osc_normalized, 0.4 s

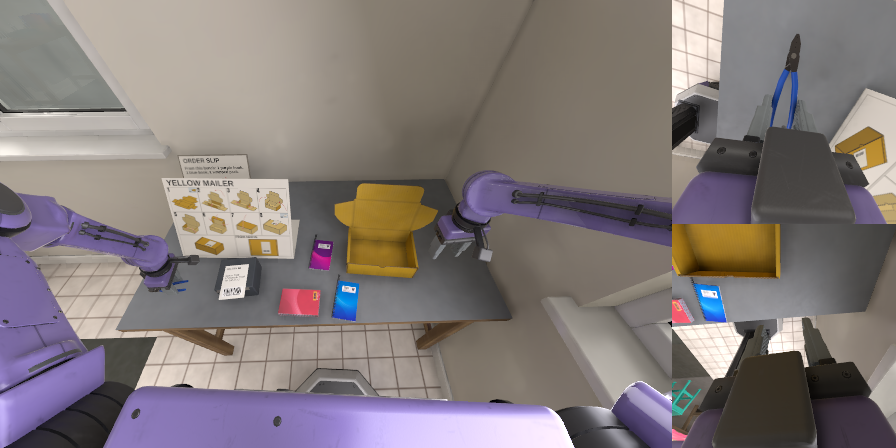R 443 -267 253, 0 0 -100, 16 -99 0, 50. L 397 534 66, -3 19 -98, 98 17 0, 34. Base. Camera 127 4 754, 62 2 -79, 4 -100 0

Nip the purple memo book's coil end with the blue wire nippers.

[0.000, 0.000, 0.000, 0.000, 0.000, 0.000, -0.06, 0.138, -0.372, 0.413, -0.301, -0.101, 0.269, 0.48, 0.000, 0.000, 0.000]
